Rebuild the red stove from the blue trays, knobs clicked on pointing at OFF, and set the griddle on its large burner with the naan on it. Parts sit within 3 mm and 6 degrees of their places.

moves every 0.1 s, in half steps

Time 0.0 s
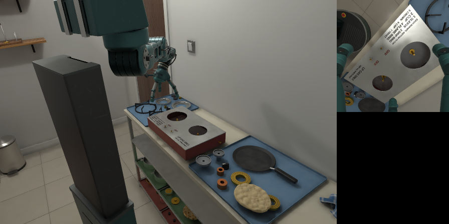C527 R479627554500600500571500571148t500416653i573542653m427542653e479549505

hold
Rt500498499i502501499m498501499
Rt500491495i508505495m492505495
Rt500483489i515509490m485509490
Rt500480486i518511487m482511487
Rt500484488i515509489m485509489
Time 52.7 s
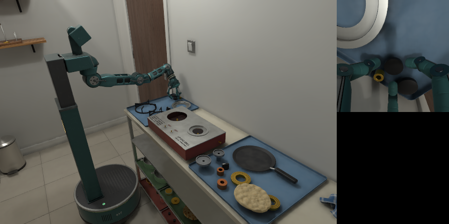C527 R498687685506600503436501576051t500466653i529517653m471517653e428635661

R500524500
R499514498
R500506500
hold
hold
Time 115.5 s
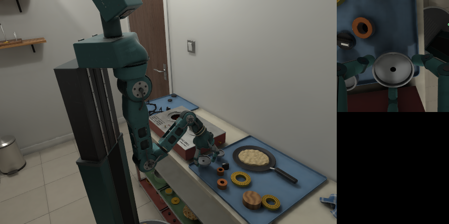C527 R525681471500600500402500517073t500455652i540523652m461522652e458655445

Rt500499500i500500501m504498500
Rt500501500i499499500m501499500
Rt500507499i491495498m508496499
Rt500514497i483490495m515491496
Rt500517496i479487494m520489494
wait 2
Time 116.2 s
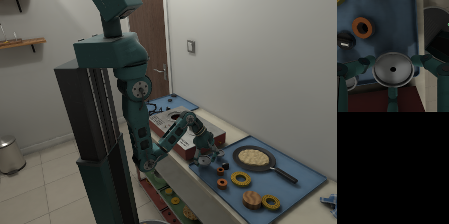C527 R525681471500600500402500517069t500457652i538522652m464521652e458655445

R500492500
R501480502
R500462509499496498500
R501444520501492497500
R501430538503488496500
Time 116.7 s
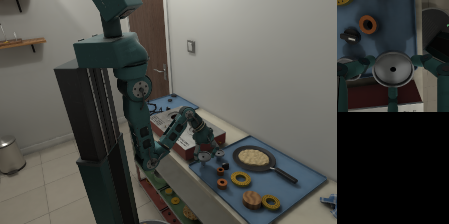C527 R526674473501600500401501515069t500457652i538522652m464521652e462655447

R500424554504482494500
R498426568504478494500
R496434578502476495500
R494452588501474497500
R492470596502470499500
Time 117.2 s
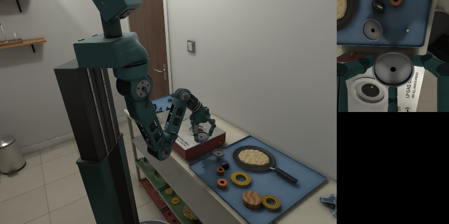C527 R525656491506600503400506495069t500457652i538522652m464521652e475652461

R490484601500470500500
R487490605501472502500i481487495
R483494605501474502500i481487495
R478496605501474502500i481487495
R476498604498476501500i481487495
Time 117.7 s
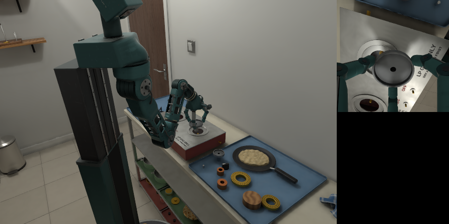C527 R521654519504600504405505469069t500457652i538522652m464521652e478647475

R473498603498476501500i481487495
R470498602501478502500i481487495
R468498601501478502500i481487495
R464500598498480501500i481487495
R461500597498480501500i481487495m518489495
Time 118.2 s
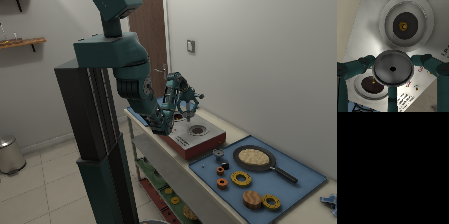C527 R512654546502600502413503451069t500457652i538522652m464521652e477640490

R457500597500480500500i481487494
R453502595500482500500i481487494
R453506590500484500500i481486494
R457510580501486502500i481486495
R467510559501488502500i481486495
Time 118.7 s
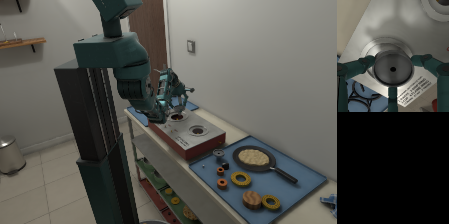C527 R500655570501600500422501437069t500457652i538522652m464521652e472631503

R480508537500492500500i481486495
R490504516i481486494
Ri481486494
Ri481486494
Ri481486494
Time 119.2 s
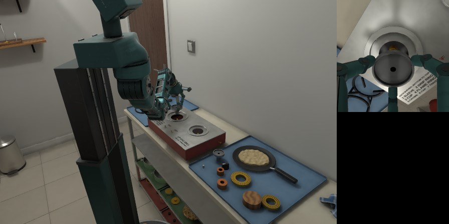C527 R497656575501600500424501434069t500457652i538522652m464521652e471628506

R502500499i481486494
R500504500i481486494
R500510500i481486494
R500520500i482486494
R499528498i482486494
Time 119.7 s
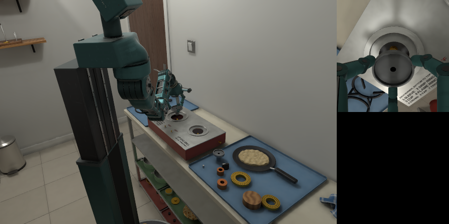C527 R497659575501600500424501434069t500457652i538522652m464521652e471629505

R497532499i482486494
R498530501i482485494
R500528500i482485494
R500526500i482485494
R499526498i482485494m518489494
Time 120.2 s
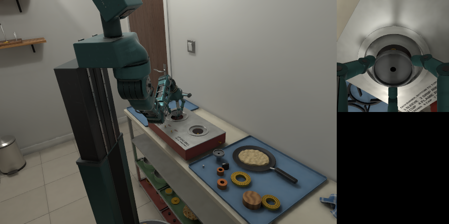C527 R497667575501600500424501435069t500457652i538522652m464521652e470631503

R499524498i482485495m518489495
R500518500i482485495m518489495
R501512502i482485494m518489494
Ri482485494m518489494
Rt500512497i486488496m513491496
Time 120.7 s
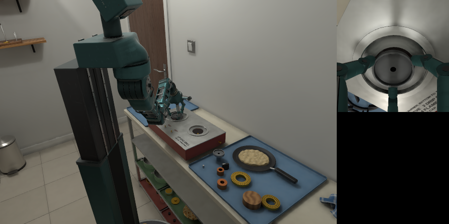C527 R497671575501600500424501434069t500457652i538522652m464521652e470632502

Rt500504499i495496499m505497499
Rt500499500i501500500m499500500
Rt500499500
Rt500498500i501501500m499501500
Rt500498500i502501500m498501500
Rt500498500i502501500m498501500
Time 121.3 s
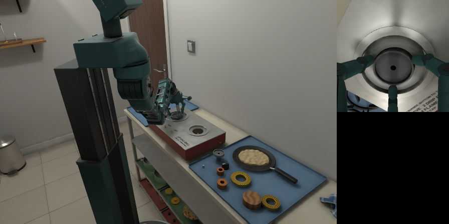C527 R497671575501600500424501435075t500454652i541524652m462522652e470632502

R499500498
hold
Rm498501500
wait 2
R499492498
R502484495500502500500
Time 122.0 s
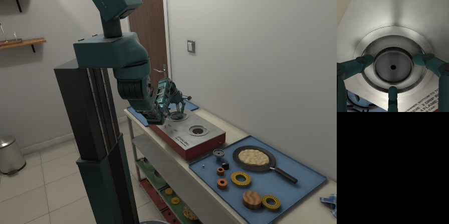C527 R497670575501600500424501435078t500453652i542524652m459523652e470633501

R511474481500506500500t500499500
R522470462500510500500t500497500i502501500m497502500
R531474437500518500500t500491500i507504500m492505500
R541482417500524500500t500489500i509505500m490506500
R548490407500528500500
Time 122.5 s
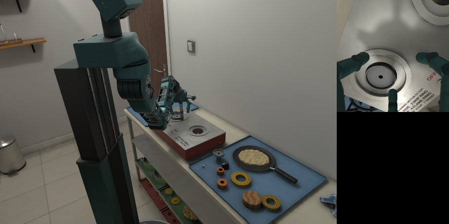C527 R505664560502600501415502447096t500443652i549528652m451528652e472637496

R548496404498530501500
R550500403498532501500i502501500
R549502406498532501500
R550502403498534501500
R548500404498534501500
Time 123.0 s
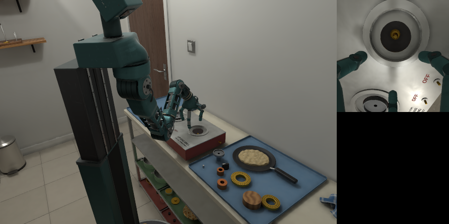C527 R518664535501600501403501474101t500441652i551529652m449529652e476644483

R548500404500536500500
R549500406498536501500
R548500409498536501500
R548500412497536499500
R544502413497538499500
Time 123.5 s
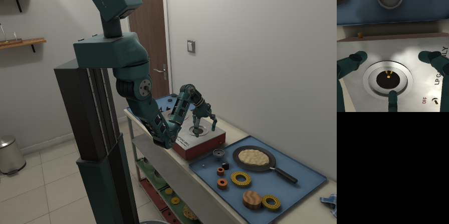C527 R531664511500600500400500507101t500441652i551529652m449529652e480647473

R542502414500536500500
R542504414500536500500
R543506416500536500500
R544512418497538499500
R544516418497538499500
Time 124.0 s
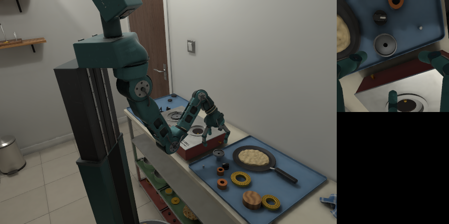C527 R542666488500600500409500540101t500441652i551529652m449529652e484649465

R542522419498536501500
R543526416500536500500
R542528414499536498500
R542528414499536498500
R545528415500536500500
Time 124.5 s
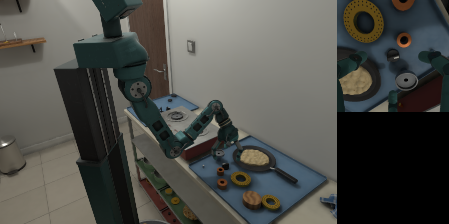C527 R554673466500600501427499568101t500441652i551529652m449529652e488649457

R547528414500536500500
R545528415499534498500
R541526421497532499500
R531520440497524499500
R519512462499514498500
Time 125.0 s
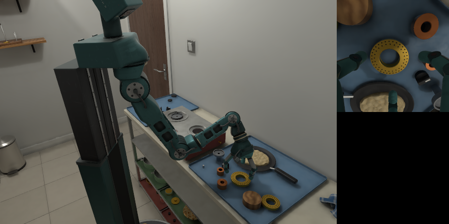C527 R564680446500600500448500585101t500441652i551529652m449529652e495647451

R509504482499508498500
R502500495
R500500500500500500500
hold
hold
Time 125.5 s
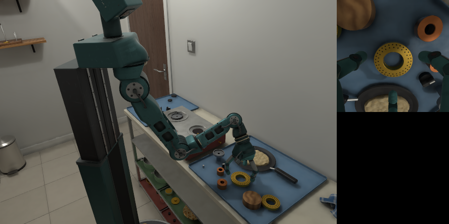C527 R565680445500600501450500587101t500441652i551529652m449529652e495646451

R500508500
R498520501
R498534501
R500542500
R500536500
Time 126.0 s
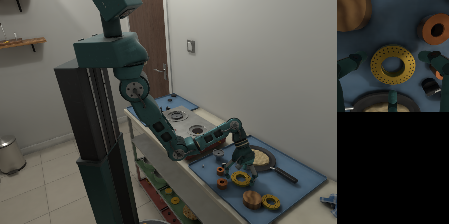C527 R565687445500600500450500586101t500441652i551529652m449529652e493647450

R500524500
R500512500
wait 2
Rt500504500i497499500m503498500
Rt500506500i496497500m505497500
Rt500505500
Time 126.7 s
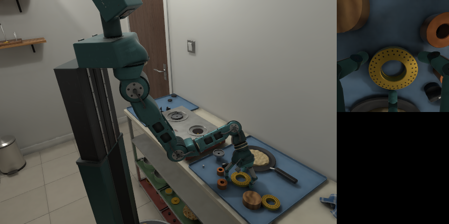C527 R565690445500600500450500587096t500444652i549528652m451528652e493647450

Rt500503500i496497500m505497500
Rt500504500i496497500m505497500
Rt500504500i496497500m505497500
Rt500505500i496497500m505497500
Rt500500501i500500501m500500501
Rt500506499i492496499m507496499
Rt500512498i484491497m515491497
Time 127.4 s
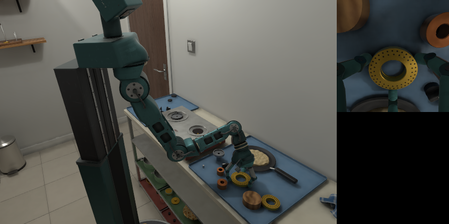C527 R565690445500600500450500587082t500450652i544525652m458524652e493647450

Rt500517497i478487495m521488495
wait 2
R500492500
R499482503500498500500
R497464517500494500500
R493452535500492500500
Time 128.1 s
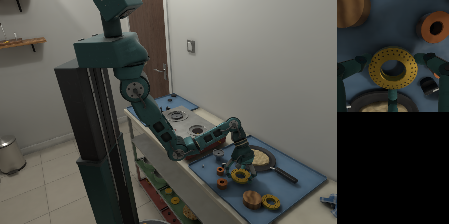C527 R564685447500600501448500585081t500451652i543525652m459524652e493647451

R491444558500486500500
R487442578500480500500
R482446589500476500500
R479452593500474500500
R476460595500474500500
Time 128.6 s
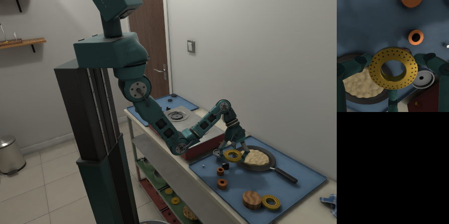C527 R560671469501600500432500573081t500451652i543525652m459524652e494646459

R474464596500474500500
R470470597501474502500
R469474598501472502500
R466476597501472502500
R463478597500472500500
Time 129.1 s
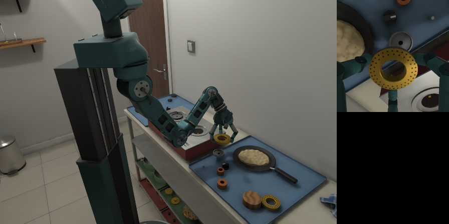C527 R551664495500600499416500554081t500451652i543525652m459524652e493643470

R460482596502474499500
R459486597503474501500
R456492596501474502500
R453496595500474500500
R450498592502474499500
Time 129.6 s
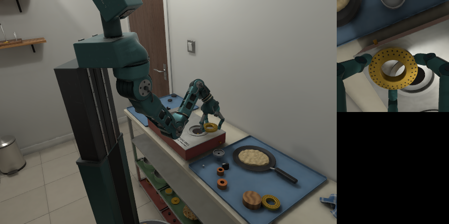C527 R540662520500600499405500532081t500451652i543525652m459524652e489640482

R447496591503474501500
R444498590501474502500
R444498590500476500500
R443498587502476499500
R438498587502476499500
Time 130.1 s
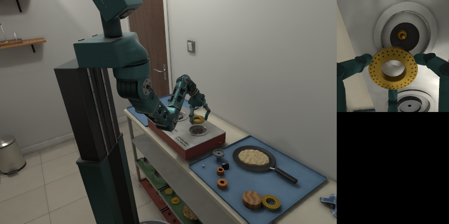C527 R525662544500600500400500510081t500451652i543525652m459524652e482636492

R437498585501478502500
R435496584501478502500
R433498580502478499500
R431502577502480499500
R431504572500480500500
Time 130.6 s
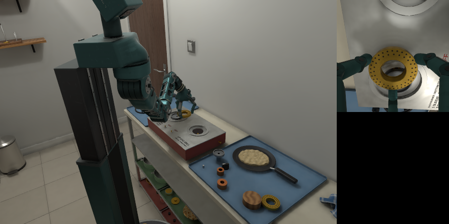C527 R507663566500600500401500490081t500451652i543525652m459524652e474630503

R436506565501482502500
R453508548503488501500
R470506529502492499500
R487502513
hold
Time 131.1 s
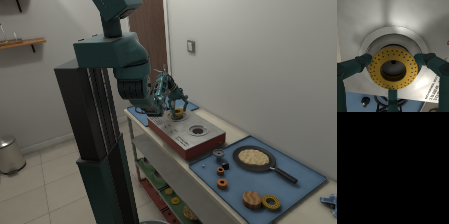C527 R497665575500600500402500481081t500451652i543525652m459524652e469625509

R500498500501500502500
hold
hold
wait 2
R499500498
R499504498
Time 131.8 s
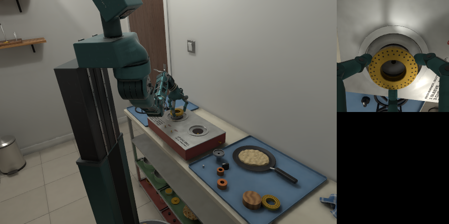C527 R497665575500600500402500481081t500451652i543525652m459524652e469625509

R499506498
R499508498
R499510498
R499512498
R499510498i480487496
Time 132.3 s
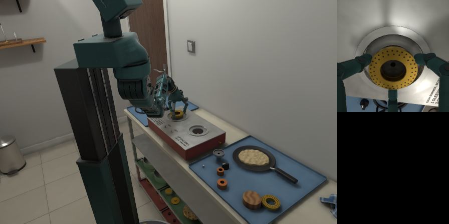C527 R497668575500600500402500481081t500451652i543525652m459524652e469626508

R500506500
Ri480487496
R500500500t500512498i485490497m515491497
Rt500504500i495497500m505497500
Rt500499500i501500500m499500500
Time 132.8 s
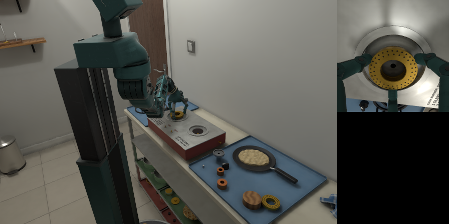C527 R497669575500600500402500481083t500450652i544525653m458524652e469626508

Rt500499500
Rt500498500i501501500m499501500
Rt500498500i502501500m498501500
Rt500495500i504502500m495503500
Rt500497500
Ri501501500
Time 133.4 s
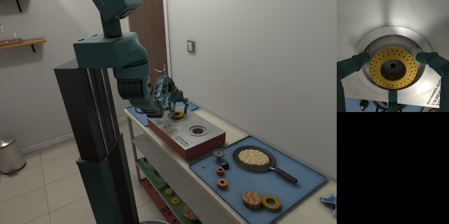C527 R497669575500600500402500481093t500445652i548528653m454527652e469626508

hold
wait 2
R500492500
R501482497
R505468488500502500500
R514464475500504500500t500503500i498499500m503498500
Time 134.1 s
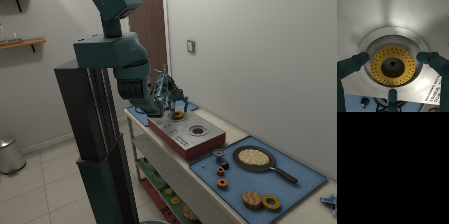C527 R498665574500600500402500482094t500445652i548528653m452527652e469626508

R527470451500506500500t500509500i493496500m508496500
R539480429500510500500t500502500i498499500m502499500
R546492412500512500500t500507499i491495499m509495499
R549500406498514501500t500504500i497498500m503498500
R551504405498516501500t500505500i496498500m504498500
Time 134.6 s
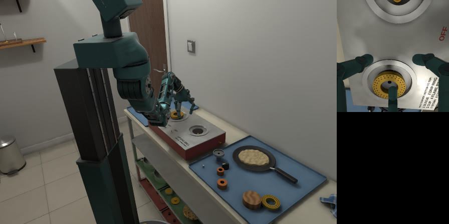C527 R508661555500600501400500491076t500453652i540523652m461523652e474635498

R552504407497516499500t500505500i494497500m506497500
R551506405499518498500t500510498i486492497m514492497
R551506405500520500500t500500501i499500500m500500501
R551506405498520501500t500497501m495503501
R551506405498522501500
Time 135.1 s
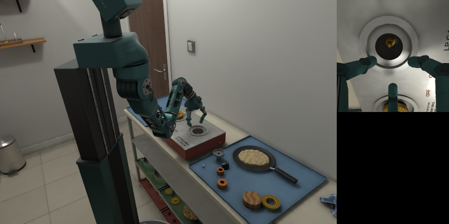C527 R522662530500600501400500508066t500458653i535520652m465520652e479643484

R551506405497524499500
R551504405499524498500
R551506405499524498500
R551508405498524501500
R550510408498526501500
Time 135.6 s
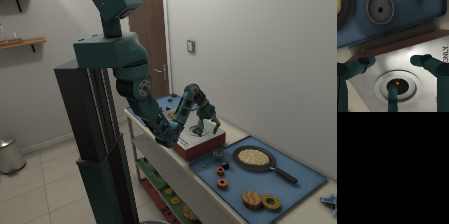C527 R535664505500600501404500529071t500456653i538522652m461522652e483647472

R548516409500526500500
R547526414499524498500
R541532426499520498500
R529530445497516499500
R519524466497510499500
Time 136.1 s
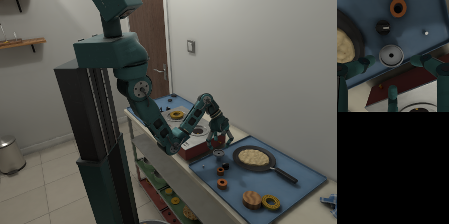C527 R547670485500600500412499548071t500456653i538522652m461522652e485649463

R508514485
hold
hold
hold
R499508503
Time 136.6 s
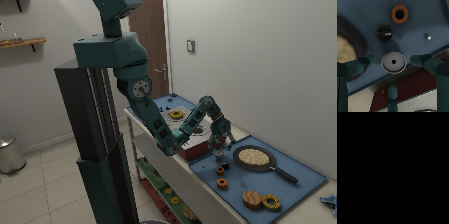C527 R548672483500600500413500550071t500456653i538522652m461522652e485649462

R497518504
R497530504
R497536504
R498532501
R498522501
